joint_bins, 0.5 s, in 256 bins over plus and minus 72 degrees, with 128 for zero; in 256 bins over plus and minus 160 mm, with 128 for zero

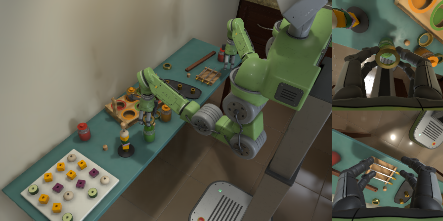R joints 41 -15 83 43 123 144 -35, 402 -475 139, -1 0 -100, -47 88 0, 60, tips 18 -38 147, 18 38 147, -18 38 147, -18 -38 146. L joints -3 -18 94 29 49 -132 160, 509 173 139, 1 0 -100, 32 -95 0, 33, tips 19 24 145, 18 -25 145, -18 -29 146, -18 30 146. Torso joints 764. Base. Camera -82 908 1131, 39 -59 -70, -82 -57 3

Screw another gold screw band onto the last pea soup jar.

128 128 128 128 128 128 128 122 128 128 128 128 128 128 128 128 128 128 128 128 128 126 130 128 128 128 130 36 128 128 128 128 128 128 128 128 128 128 128 128 128 128 128 128
